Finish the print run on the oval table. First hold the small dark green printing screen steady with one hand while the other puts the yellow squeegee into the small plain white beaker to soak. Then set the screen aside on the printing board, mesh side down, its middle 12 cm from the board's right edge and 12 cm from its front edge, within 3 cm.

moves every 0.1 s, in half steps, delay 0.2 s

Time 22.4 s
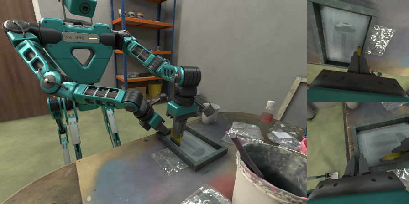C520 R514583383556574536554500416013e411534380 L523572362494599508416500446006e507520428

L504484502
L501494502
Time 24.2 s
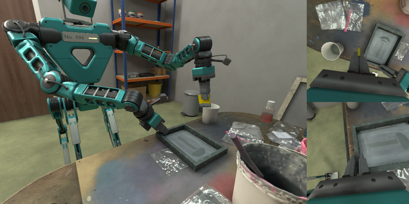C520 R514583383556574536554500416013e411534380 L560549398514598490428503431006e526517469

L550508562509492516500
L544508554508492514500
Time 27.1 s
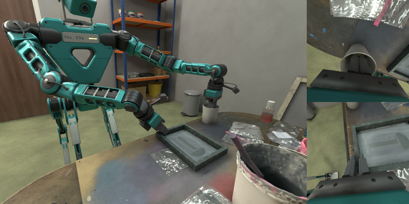C520 R514583383556574536554500416013e411535379 L574578416500600500433500425006e524521470

L500498500
L502484499
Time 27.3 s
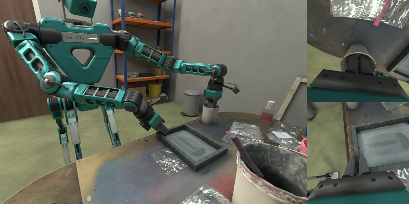C520 R514583383556574536554500416013e411535379 L574577416500600500433500425014e524521470

L502468499
L500452500
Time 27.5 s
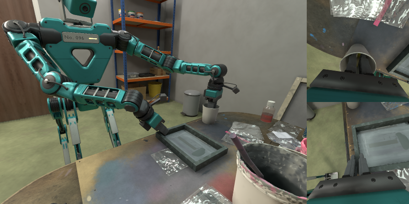C520 R514583383556574536554500416013e411535379 L574576416500600500433500425014e524521470

L498440501499500498500
L497438502496500495500
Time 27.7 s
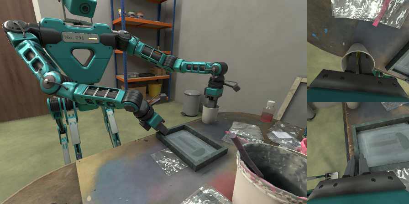C520 R514583383556574536554500416013e411535379 L574571416500600500433500425014e525519471

L495444504496498491536
L491458504492498483500
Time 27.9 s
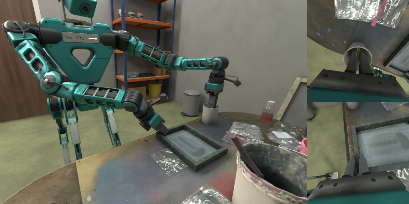C520 R514583383556574536554500416013e411535379 L574566416501600499433500425014e526517473

L486466508489500476500
L483470511487500473500e492498572
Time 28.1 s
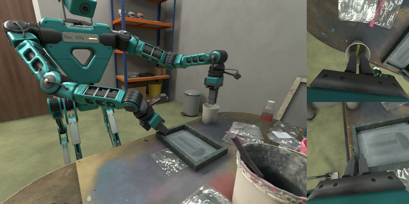C520 R514583383556574536554500416013e411535379 L573560417506600497434502425015e526516478

L482470509485500471500
L482472509485500471500
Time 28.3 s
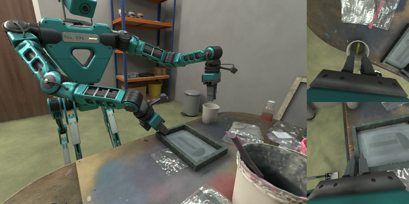C520 R514583383556574536554500416013e411534379 L571556418516598493434505425033e525516486

L483470508485500471500
L482470509485500471500
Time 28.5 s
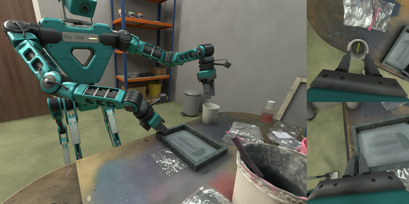C520 R514583383556574536554500416013e411534380 L569553419527595487435508424050e525514494

L482470509485500471500
L485474507487500477500
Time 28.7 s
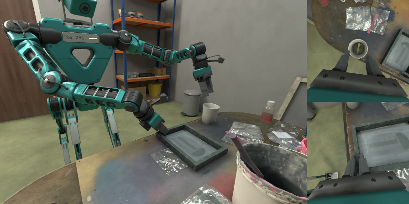C520 R514583383556574536554500416013e411534380 L568550420538591482436511424050e524510500

L490482503493500485500
L494492502497500492500
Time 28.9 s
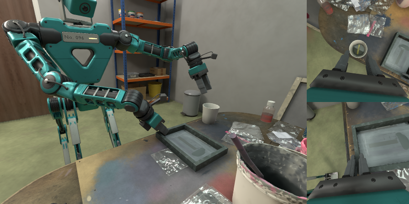C520 R514583383556574536554500416013e411534380 L565547421547585477438514423050e523504506

L498498501
hold
